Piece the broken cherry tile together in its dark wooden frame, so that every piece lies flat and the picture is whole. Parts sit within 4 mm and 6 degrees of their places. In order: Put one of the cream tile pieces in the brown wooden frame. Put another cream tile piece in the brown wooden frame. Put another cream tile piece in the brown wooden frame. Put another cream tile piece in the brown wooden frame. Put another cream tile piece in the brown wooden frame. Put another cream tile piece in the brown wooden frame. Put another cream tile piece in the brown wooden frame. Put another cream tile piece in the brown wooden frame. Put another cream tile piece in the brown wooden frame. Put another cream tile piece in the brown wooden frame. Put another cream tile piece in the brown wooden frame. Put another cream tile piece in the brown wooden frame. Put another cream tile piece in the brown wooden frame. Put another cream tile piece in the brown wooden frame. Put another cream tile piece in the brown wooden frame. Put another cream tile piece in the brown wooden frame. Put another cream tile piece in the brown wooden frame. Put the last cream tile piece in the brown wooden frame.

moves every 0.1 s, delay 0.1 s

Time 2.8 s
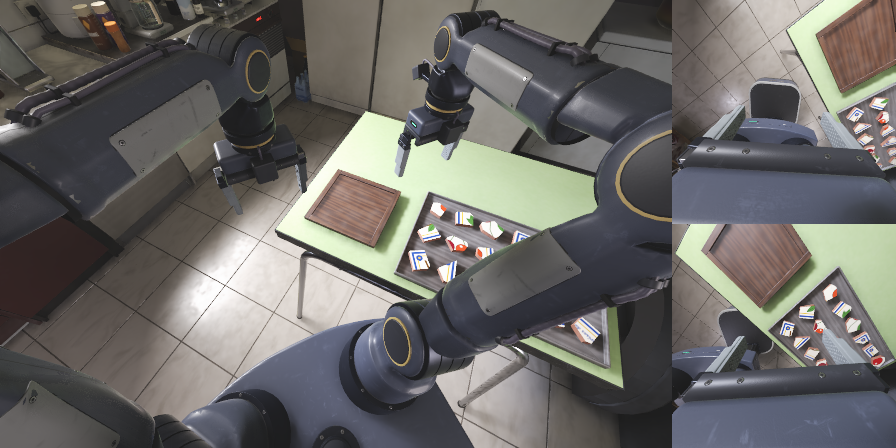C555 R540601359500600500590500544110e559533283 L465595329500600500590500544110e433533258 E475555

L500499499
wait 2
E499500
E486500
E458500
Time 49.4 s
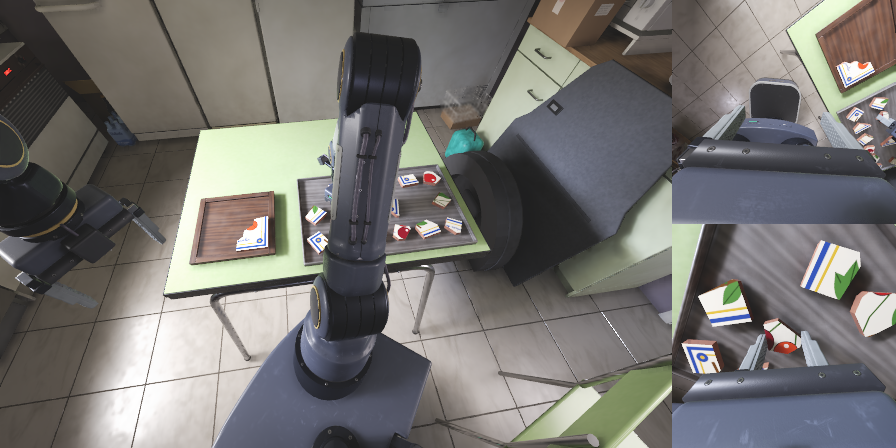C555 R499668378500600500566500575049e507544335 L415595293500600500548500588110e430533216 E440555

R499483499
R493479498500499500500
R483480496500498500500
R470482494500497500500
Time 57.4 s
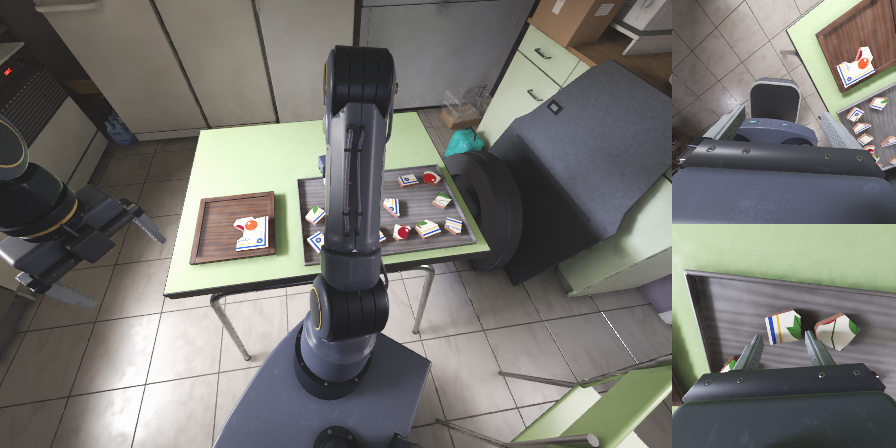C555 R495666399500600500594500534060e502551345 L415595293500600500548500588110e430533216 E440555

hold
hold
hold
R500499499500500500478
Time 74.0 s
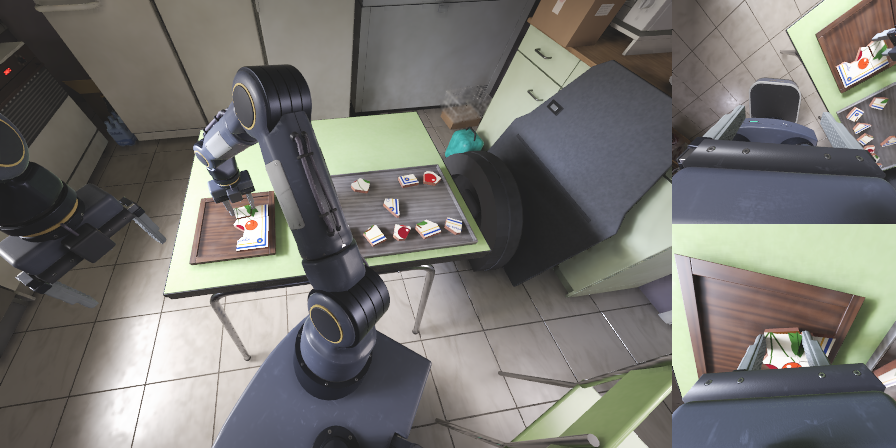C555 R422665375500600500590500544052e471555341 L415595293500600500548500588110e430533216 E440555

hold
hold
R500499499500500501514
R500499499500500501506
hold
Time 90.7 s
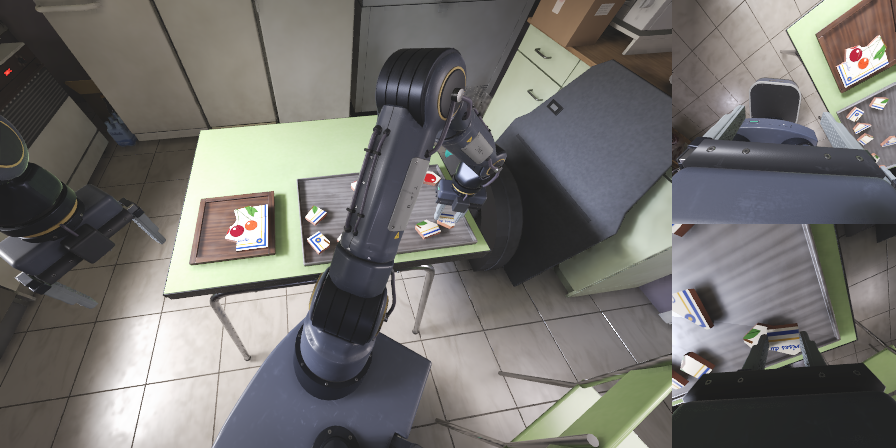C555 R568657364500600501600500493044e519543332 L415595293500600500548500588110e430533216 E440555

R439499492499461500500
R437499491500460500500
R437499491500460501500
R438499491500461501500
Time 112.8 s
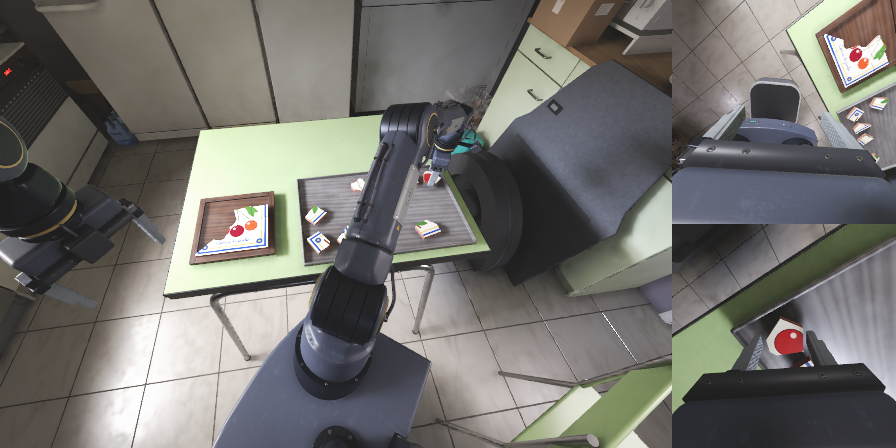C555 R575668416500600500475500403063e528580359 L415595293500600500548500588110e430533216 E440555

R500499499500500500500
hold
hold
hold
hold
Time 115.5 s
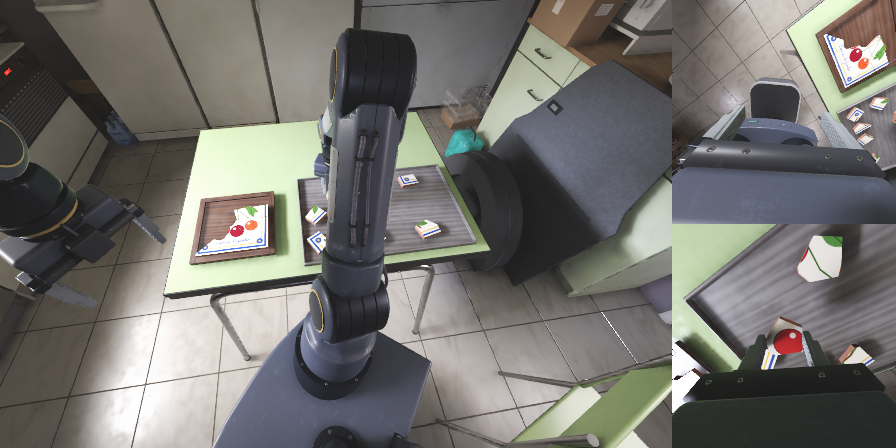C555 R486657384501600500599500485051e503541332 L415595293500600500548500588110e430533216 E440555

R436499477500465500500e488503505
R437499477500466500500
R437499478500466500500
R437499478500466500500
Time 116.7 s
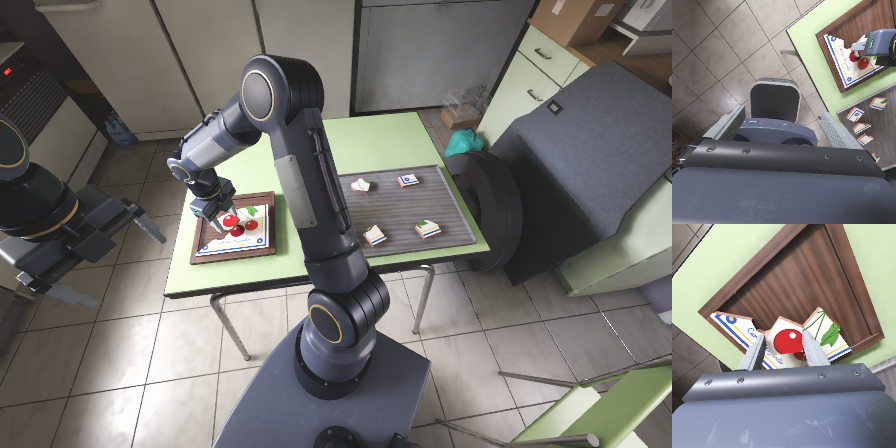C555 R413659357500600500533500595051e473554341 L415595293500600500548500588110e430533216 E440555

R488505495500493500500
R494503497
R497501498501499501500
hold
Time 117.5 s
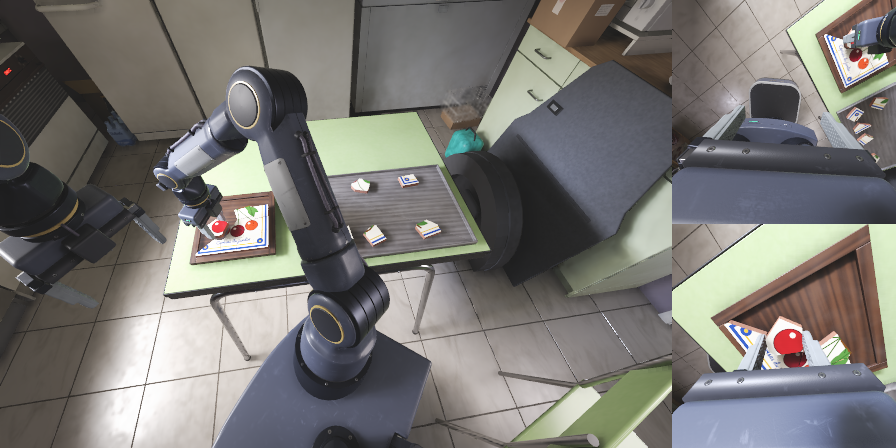C555 R408662356500600500523500597051e469556341 L415595293500600500548500588110e430533216 E440555

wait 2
R501500499
R501501499
R501503499
R501505499
R501505499
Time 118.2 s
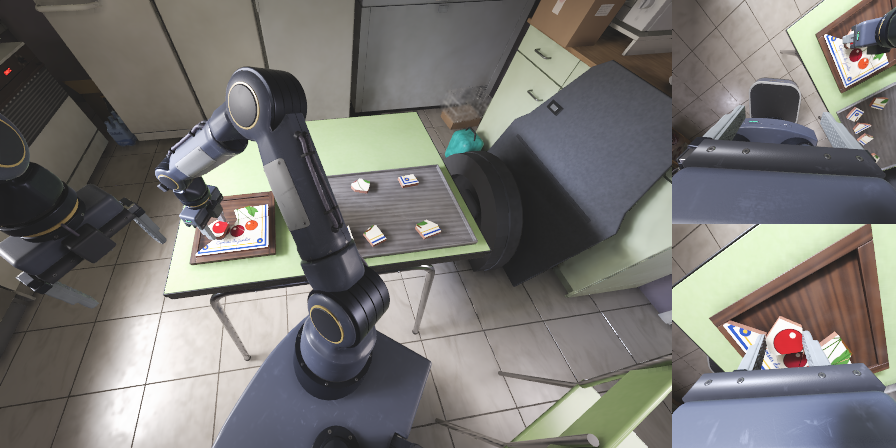C555 R408663356500600500523500597051e469557342 L415595293500600500548500588110e430533216 E440555

R501504499
R501503499
R501502498
hold
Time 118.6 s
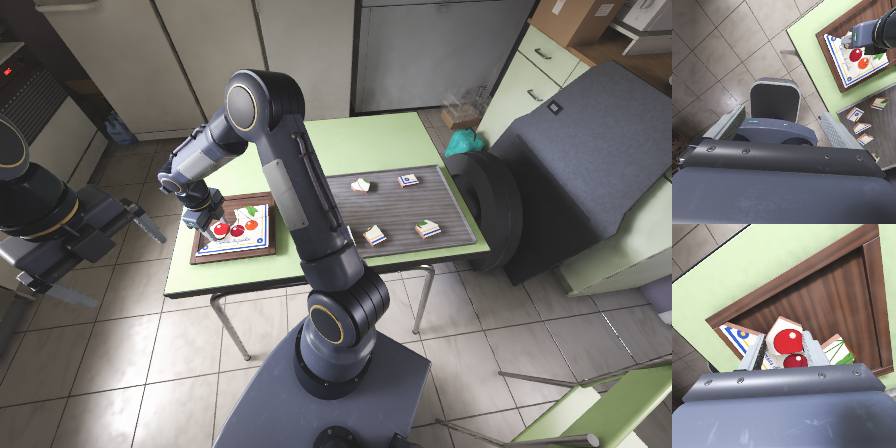C555 R409665356500600500523500597051e468557342 L415595293500600500548500588110e430533216 E440555

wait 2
R501499499500500500514
R501499499500500500505
hold
R500499499
hold
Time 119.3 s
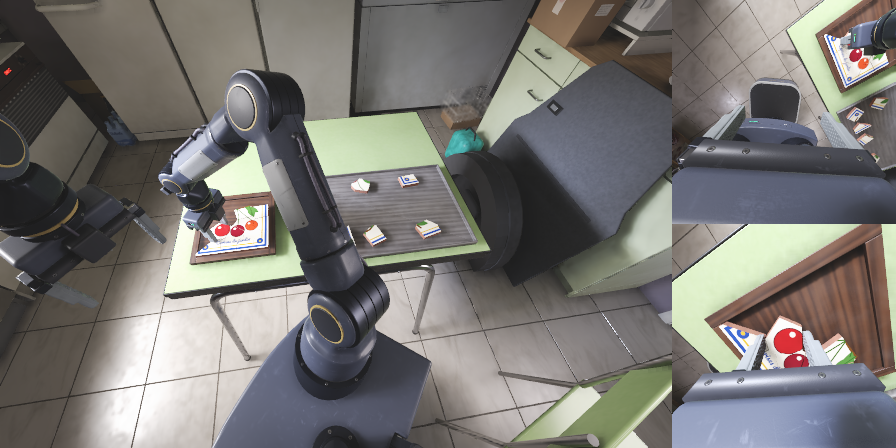C555 R409665355500600500523500597064e468557342 L415595293500600500548500588110e430533216 E440555

hold
hold
hold
R501493499
R502487499500501500497
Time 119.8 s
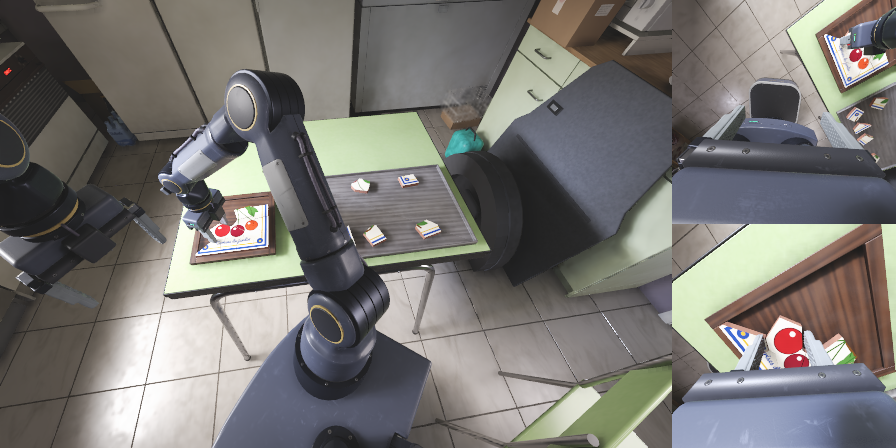C555 R409664355500600500523500597056e469557342 L415595293500600500548500588110e430533216 E440555

R509483498500503500500
R518483498500506500500
R531488498500510500500
R544495497500514500500
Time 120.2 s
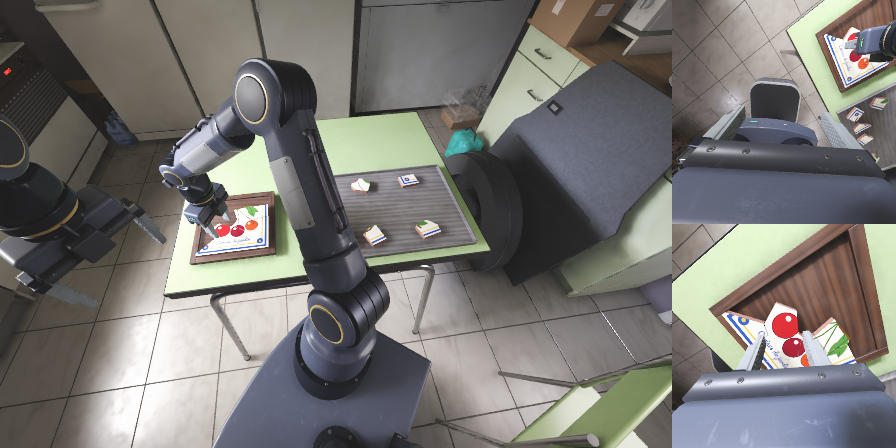C555 R416658355500600500531500595053e476551339 L415595293500600500548500588110e430533216 E440555

R556498496500518500500
R563498496500521500500
R567499496500522500500
R569499496500523499500
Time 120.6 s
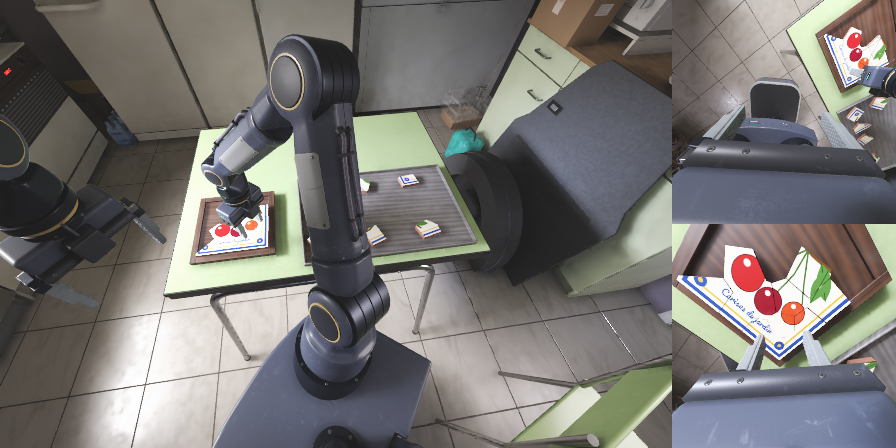C555 R443658354499600500558500581053e492542333 L415595293500600500548500588110e430533216 E440555

R567499496500522499500
R568499496500522500500
R567499496500522500500
R566500496500521499500
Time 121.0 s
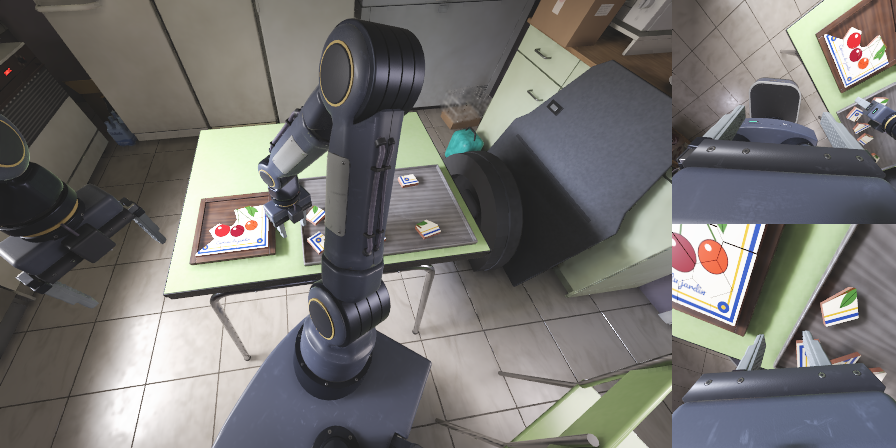C555 R475658354499600500584500555053e507536323 L415595293500600500548500588110e430533216 E440555

R560502496500519499500
R553504496500517500500
R542507497500514500500
R532508498500510499500
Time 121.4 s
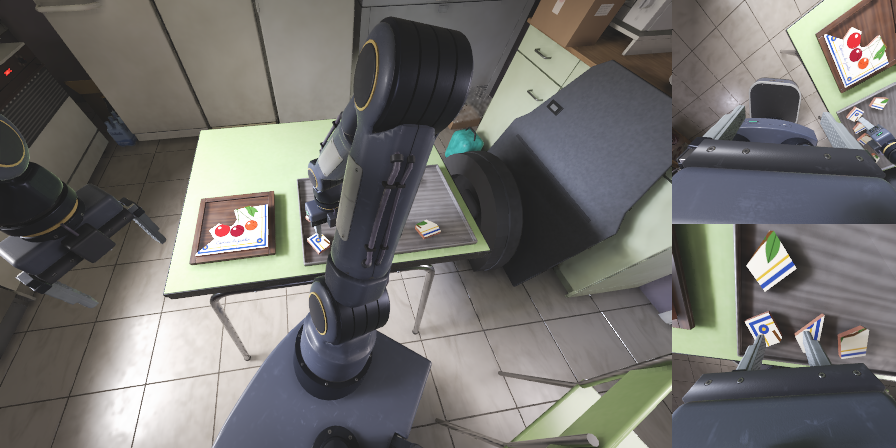C555 R494660353499600500594501535053e513534316 L415595293500600500548500588110e430533217 E440555

R522508498500507499500
R514505498500504499500
R507503499500502500500
R503501499
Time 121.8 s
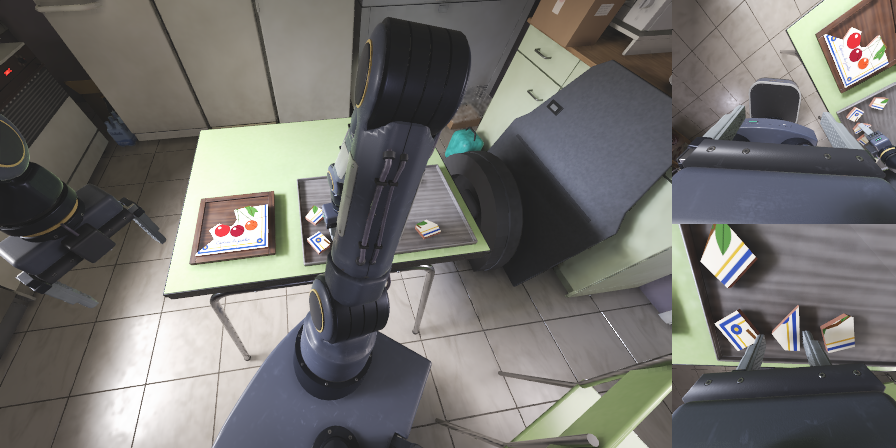C555 R500663353500600500596500528053e512535318 L415595293500600500548500588110e430533216 E440555

hold
R501499499
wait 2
R500504499
R500509499
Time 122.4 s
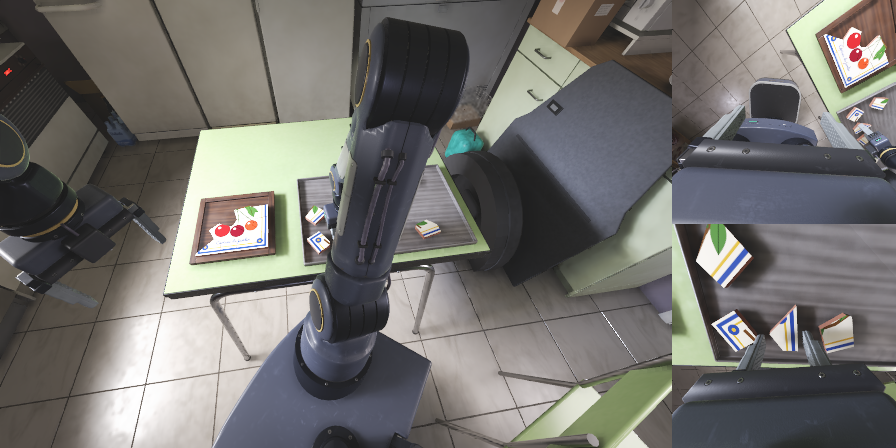C555 R501663353500600500596500528053e512535319 L415595293500600500548500588110e430533216 E440555

R500511499
R500509499
R501505499
R501501499
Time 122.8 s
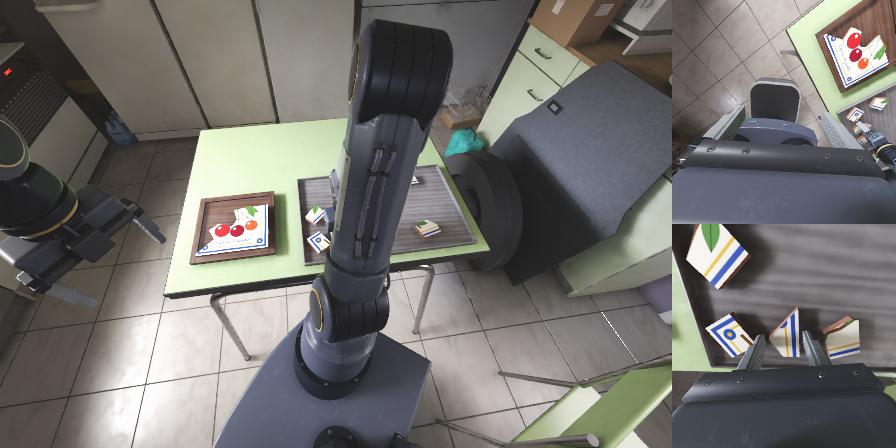C555 R501668353500600500596500528053e510537323 L415595293500600500548500588110e430533216 E440555

hold
R500499498500500500479
hold
hold
hold
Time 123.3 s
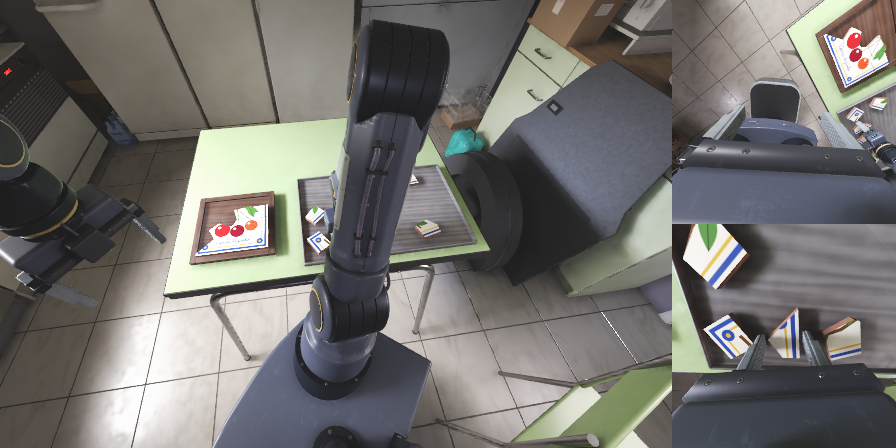C555 R501668353500600500596500528044e510537323 L415595293500600500548500588110e430533216 E440555

hold
hold
R500491499
R499483499
R494479499501495500500
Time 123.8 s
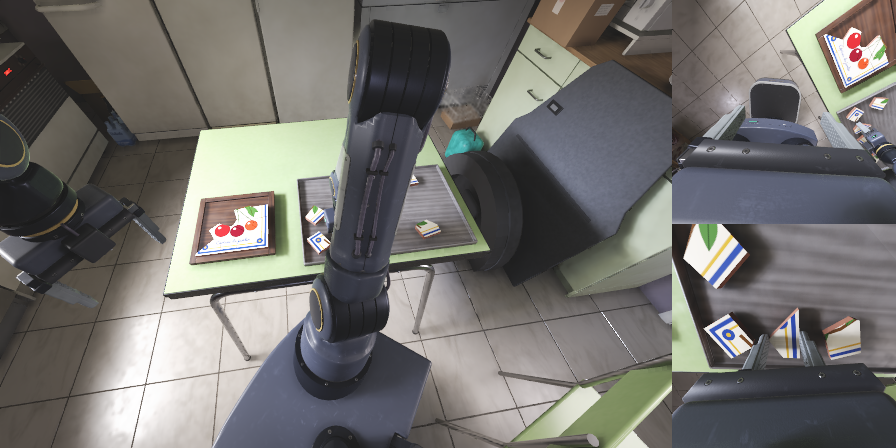C555 R501665353500600500596500528043e512536319 L415595293500600500548500588110e430533216 E440555

R487480499500488500500
R477483499500480500500
R468486499500472500500
R459492498500464500500
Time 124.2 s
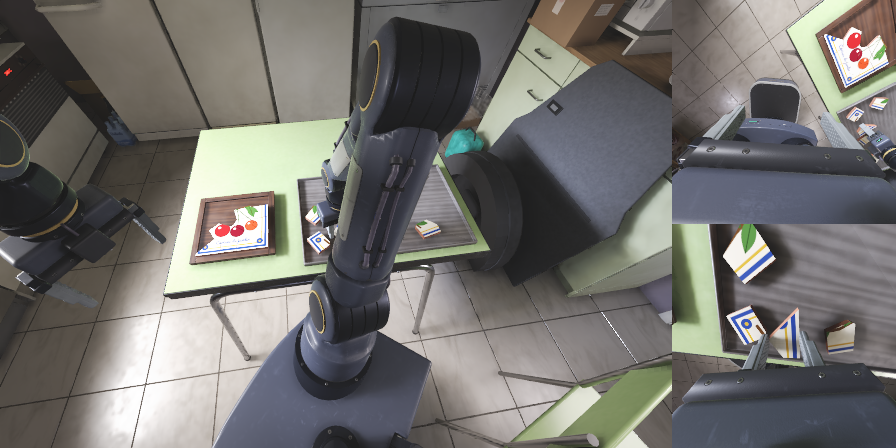C555 R493658353500600500587500549043e514534314 L415595293500600500548500588110e430533216 E440555

R453497497500460500500
R450499498500458500500
R450499498500457500500
R450499498500457501500
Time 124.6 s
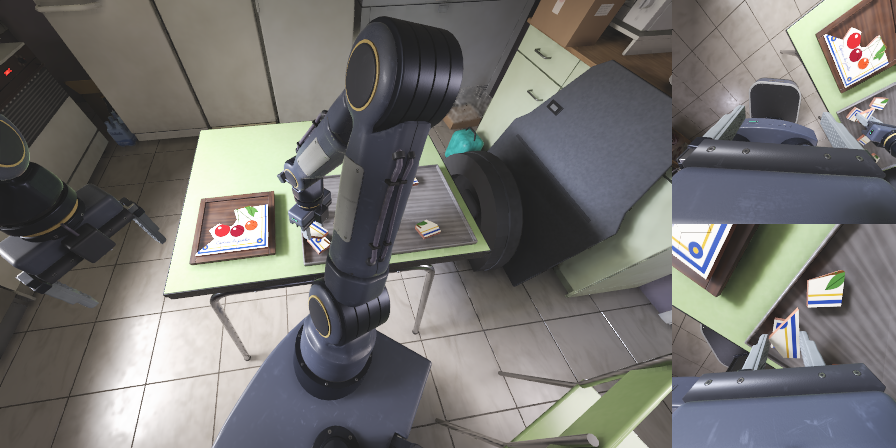C555 R473657352501600500545500589043e508536322 L415595293500600500548500588110e430533216 E440555

R450499497500456501500e481510522
R451499497500458501500e480511522
R450499498500457500500e477513522
R450499498500457500500e475514521
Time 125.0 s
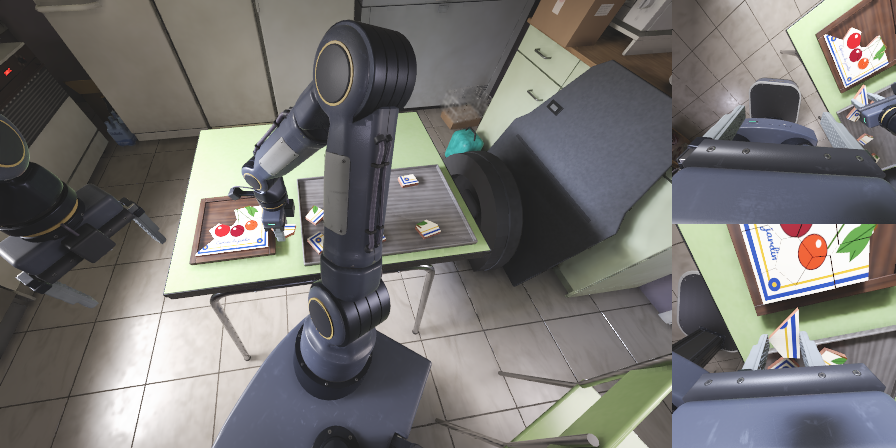C555 R452657351500600500481500598043e498541331 L415595293500600500548500588110e430533216 E440555

R451499498500457501500
R451499498500458501500
R450499497500457501500
R450499497501456500500
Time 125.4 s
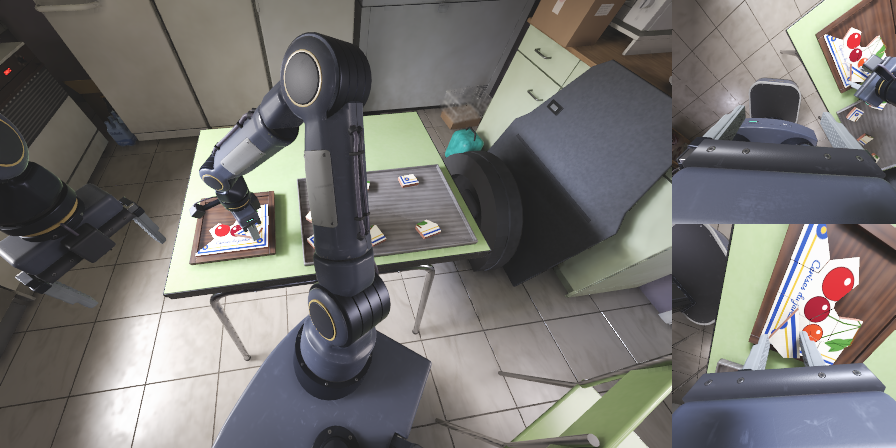C555 R427657350500600499420501560043e486548339 L415595293500600500548500588110e430533216 E440555

R453499498501458500500
R455500498500461501500
R462503499500468501500
R471506498500475501500
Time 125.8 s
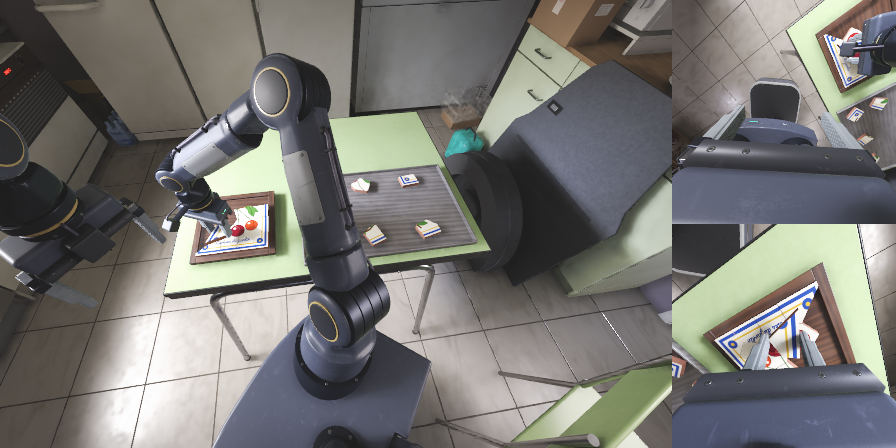C555 R410657349500600500401500513043e474557345 L415595293500600500548500588110e430533216 E440555

R478508498500480501500
R486507499501486500500
R491505499501491500500
R495502499
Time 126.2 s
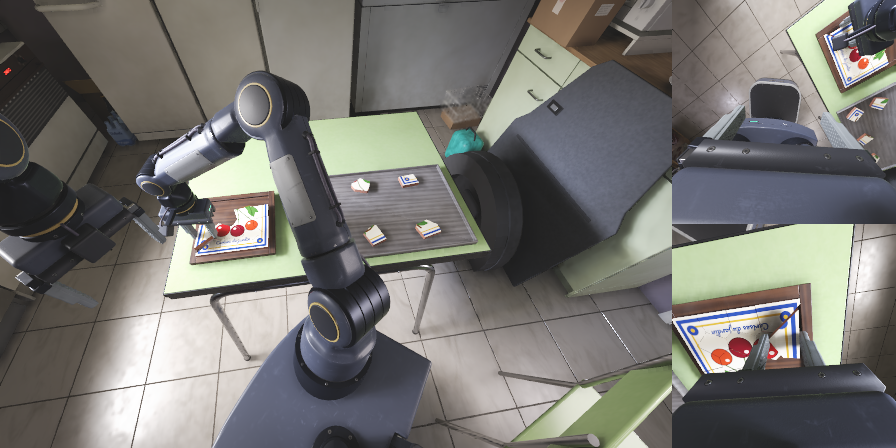C555 R401661349501600500401501485043e469562346 L415595293500600500548500588110e430533216 E440555

R497501499500498501500
hold
hold
hold
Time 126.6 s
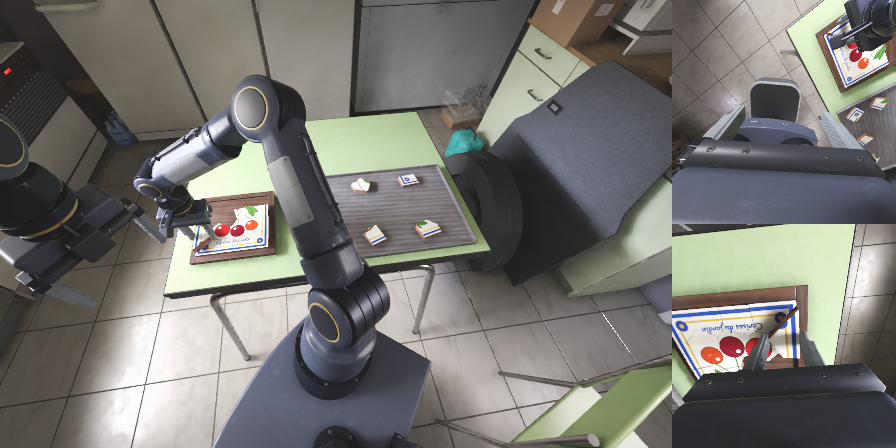C555 R400661349500600500401500483043e468563347 L415595293500600500548500588110e430533216 E440555

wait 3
R501500499
R501502499
R501504499
R500504499
R501504500
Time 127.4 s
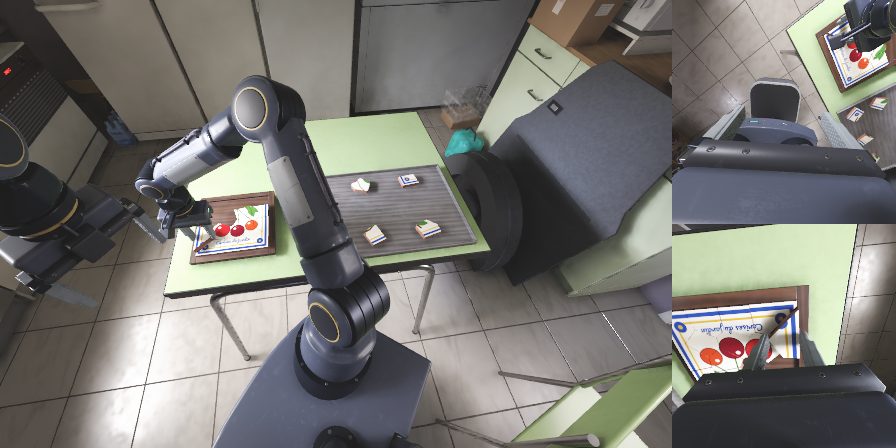C555 R401663349500600500401500483043e468563347 L415595293500600500548500588110e430533216 E440555

R502504500
R501504499
R500503498
R500501499
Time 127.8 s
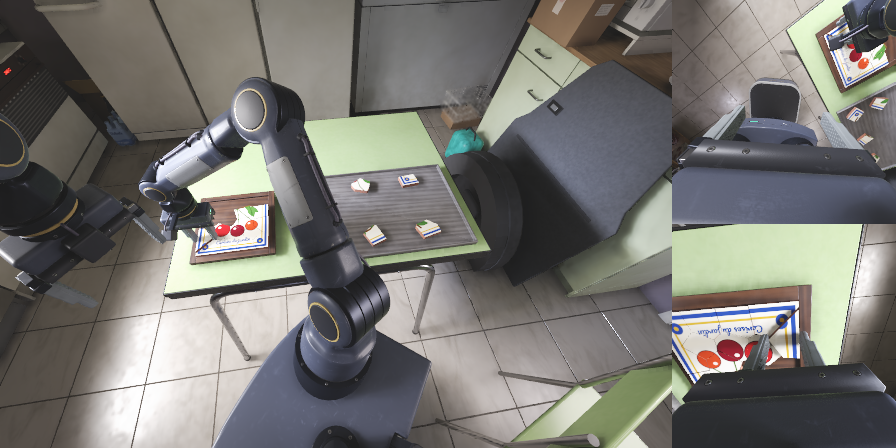C555 R401665349500600500401500483043e467564347 L415595293500600500548500588110e430533216 E440555

hold
hold
R500499499500500500514
R500499499500500500505
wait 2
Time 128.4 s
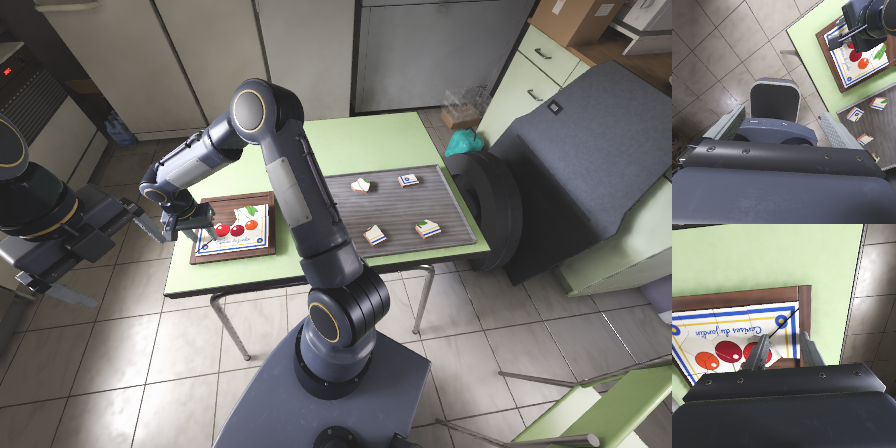C555 R401665349500600500401500483048e467564347 L415595293500600500548500588110e430533216 E440555

hold
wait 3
R501493499
R502487499500501500522
R507483502500506500500
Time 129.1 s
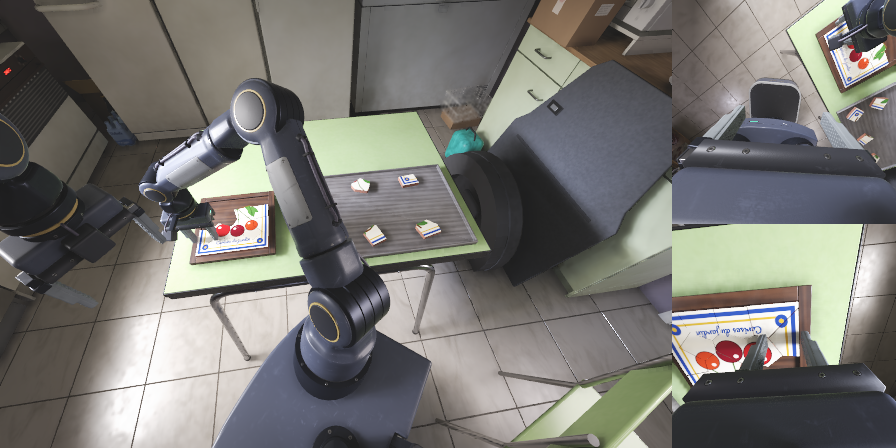C555 R401663349500600500401500483048e468563347 L415595293500600500548500588110e430533216 E440555

R514483505500512500500
R524487511500521500500
R533494515500529500500
R542498519500537500500
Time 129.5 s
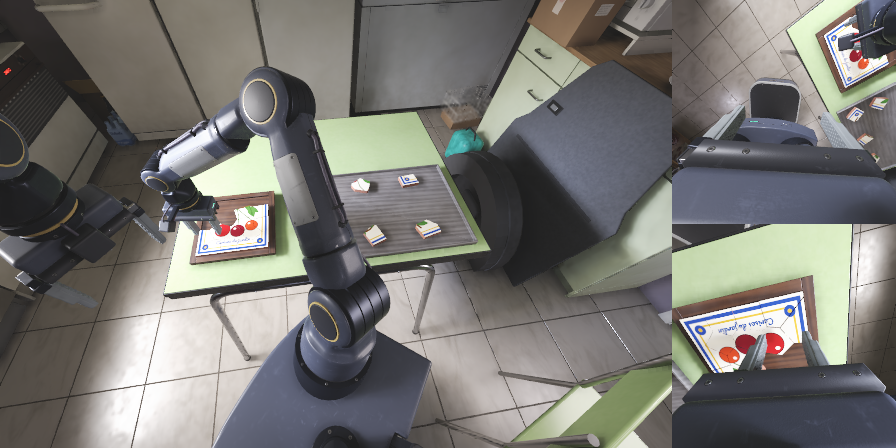C555 R408658353500600500400500507065e476557345 L415595293500600500548500588110e430533216 E440555

R549499522500542500500
R551499523500544500500
R552499524500545499500
R551499523500545499500
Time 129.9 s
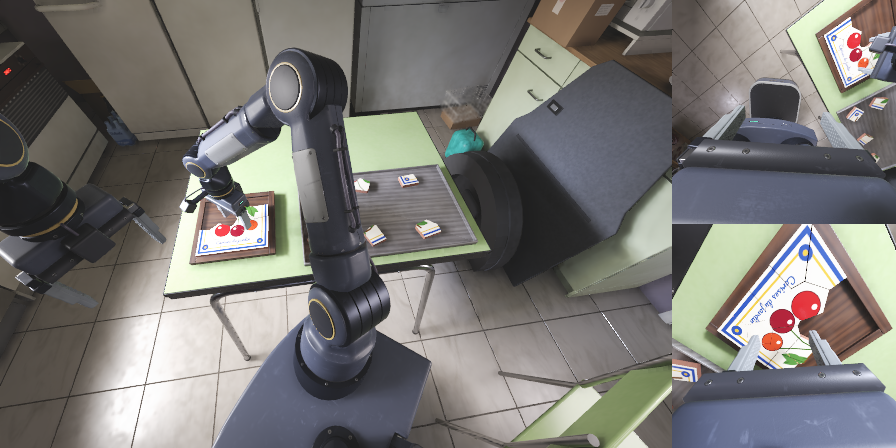C555 R428658363499600500423499564070e488550342 L415595293500600500548500588110e430533216 E440555

R552499523500546500500
R553499524500546500500
R552499524500545500500
R552499524500545500500
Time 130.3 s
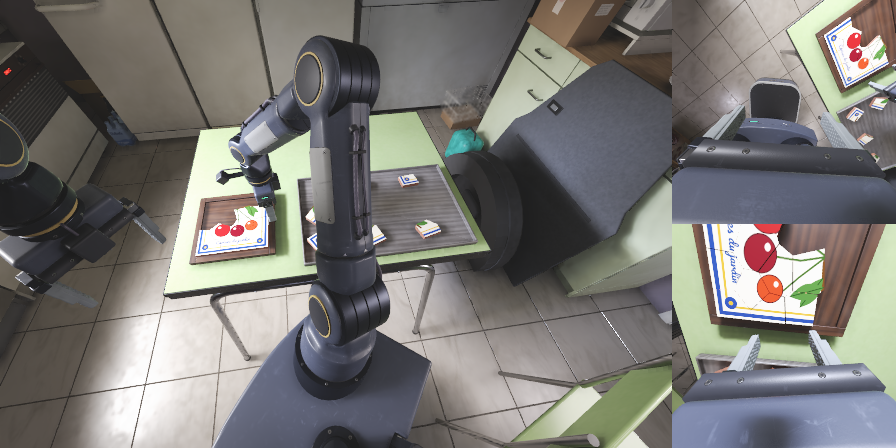C555 R453658375500600500489500599070e497545338 L415595293500600500548500588110e430533216 E440555

R551499523500545500500
R552499524500545499500
R551499523500545499500
R551499523500545500500
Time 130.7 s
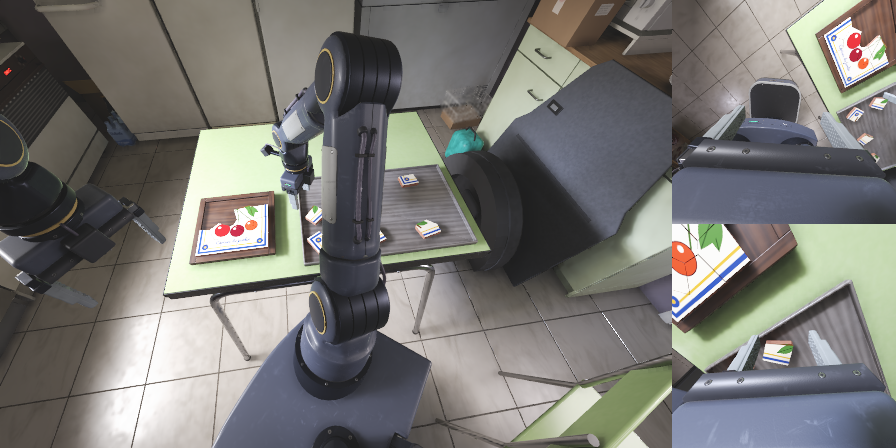C555 R475658386500600500554500584070e502544337 L415595293500600500548500588110e430533216 E440555

R552499524500545500500e511504505
R551499523500544500500
R551500522500544500500
R546501520500540500500
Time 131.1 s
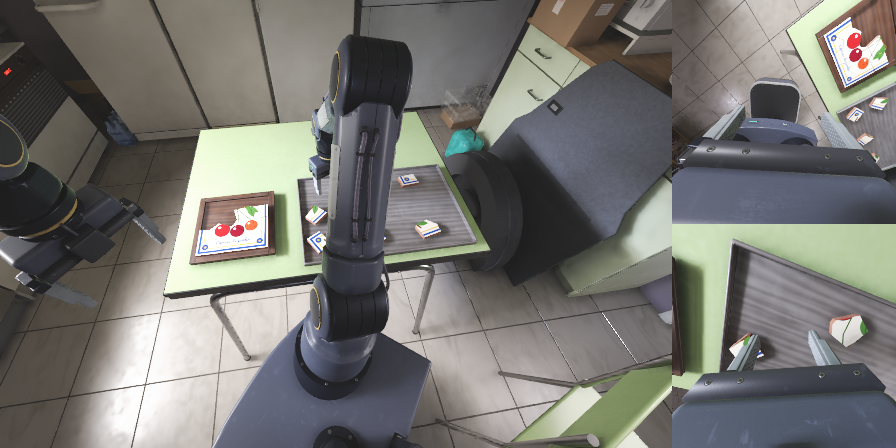C555 R494658396500600500592501539070e506547339 L415595293500600500548500588110e430533216 E440555

R538504517500533499500
R530507514501527499500
R524509511501521500500
R517507507501514500500
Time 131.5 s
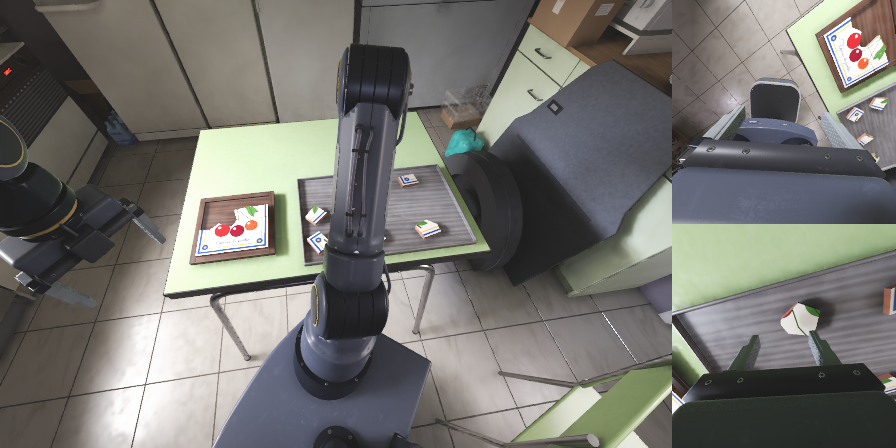C555 R510661404500600500599500489070e507551344 L415595293500600500548500588110e430533216 E440555

R511505504500509500500
R506502501500505500500
R502501500
hold
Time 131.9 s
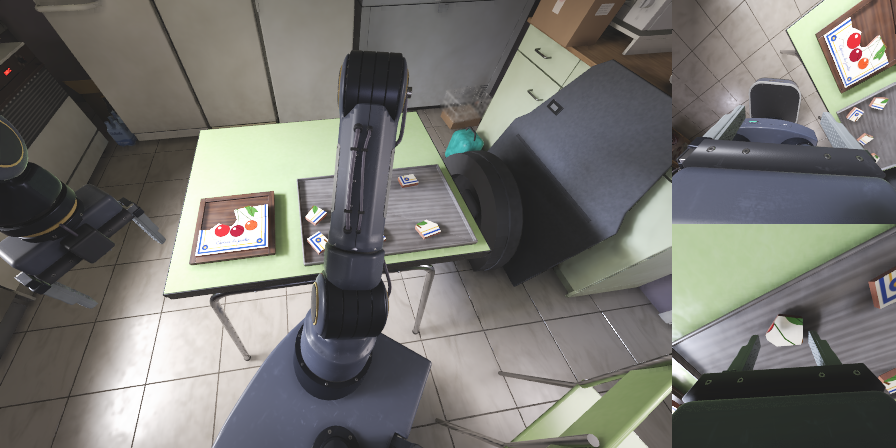C555 R514663405500600500598500480070e507553346 L415595293500600500548500588110e430533216 E440555

R500499499
hold
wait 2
R500504499
R500509499
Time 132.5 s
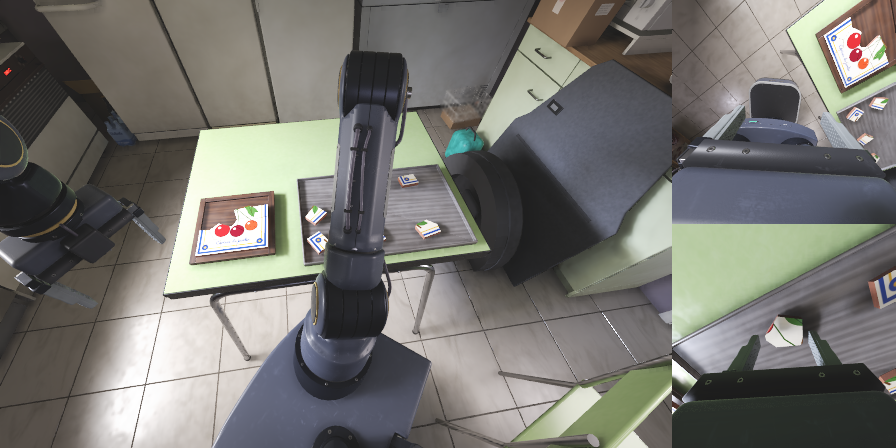C555 R513663405500600500598500480070e507553346 L415595293500600500548500588110e430533216 E440555

R500511499
R500509499
R501505499
hold
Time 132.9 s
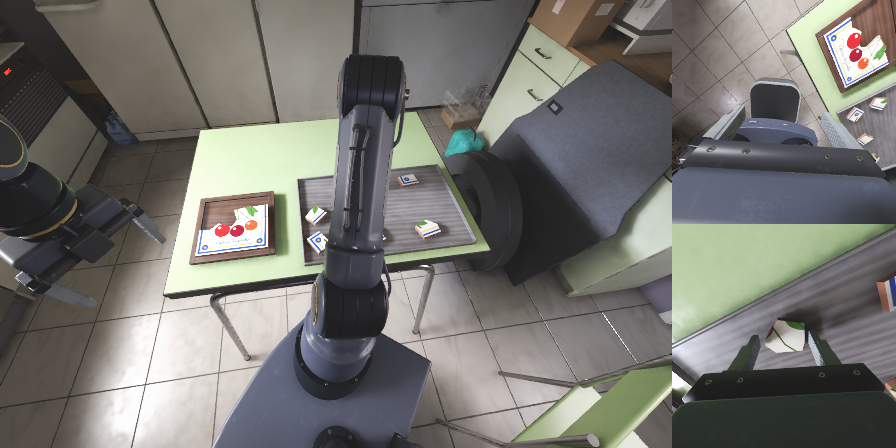C555 R513668405500600500598500480070e507555348 L415595293500600500548500588110e430533216 E440555

hold
R500499499500500500478
hold
hold
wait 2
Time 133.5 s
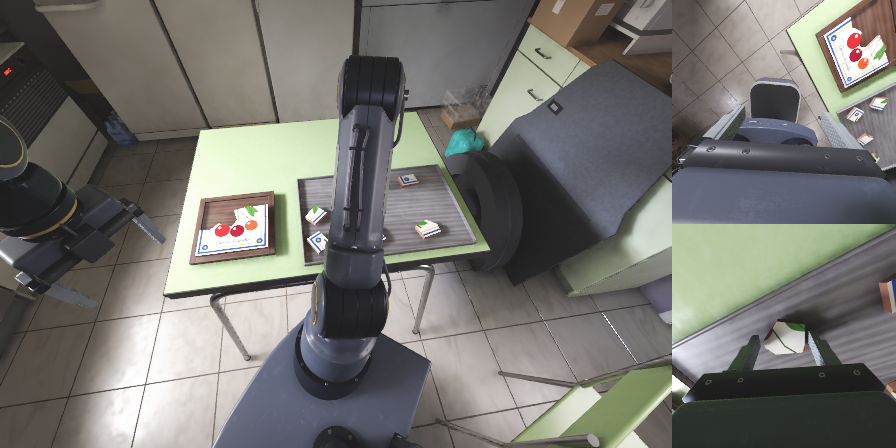C555 R513668405500600500598500480059e507555348 L415595293500600500548500588110e430533216 E440555

hold
hold
hold
R500491499
R499482498
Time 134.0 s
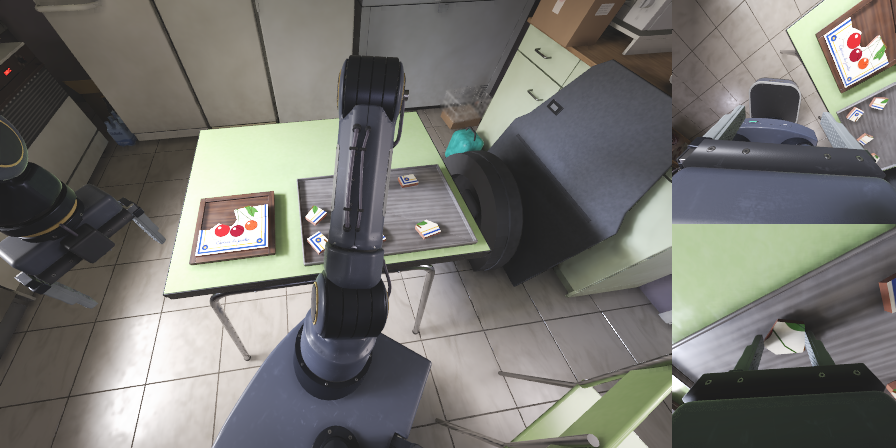C555 R513667405500600500598500480059e507555348 L415595293500600500548500588110e430533216 E440555

R493478496501496500500
R485481493500490500500
R474483490500483500500
R463486487500478500500
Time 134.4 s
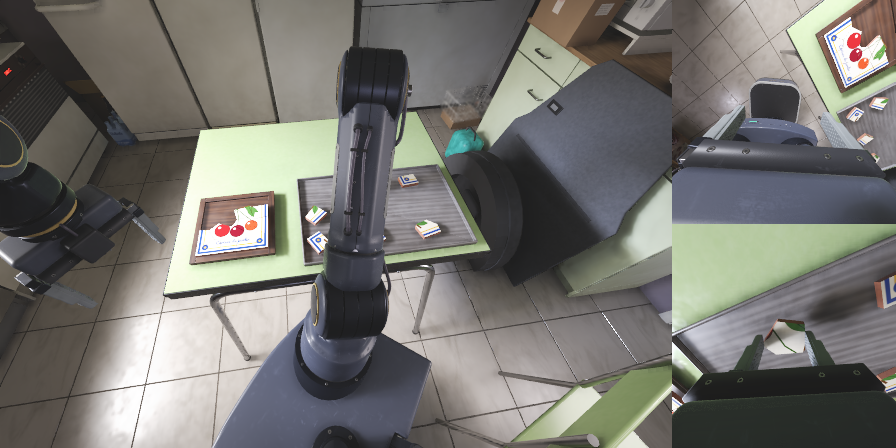C555 R507659403500600500600500494059e506549342 L415595293500600500548500588110e430533216 E440555

R453491482500472500500
R446496480500467500500
R443499479500465500500
R441499479500464500500
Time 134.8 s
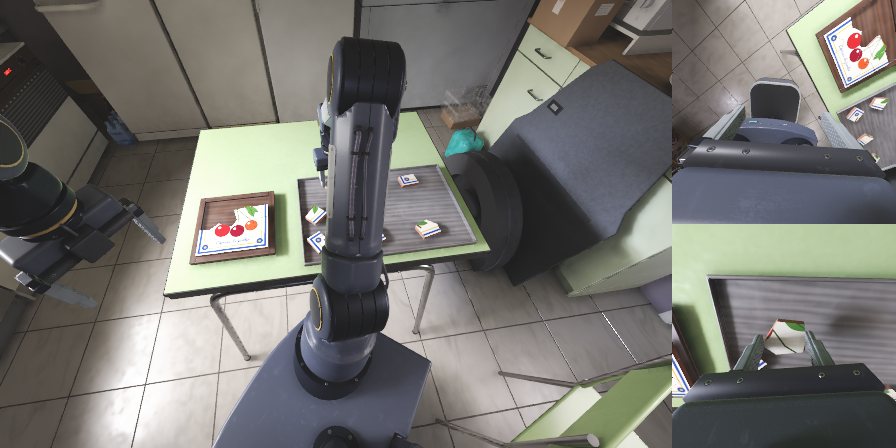C555 R482657394500600500589500545059e503546339 L415595293500600500548500588110e430533216 E440555

R442498479500465500500
R442499479500465500500
R442499479500465500500
R444499479500465500500
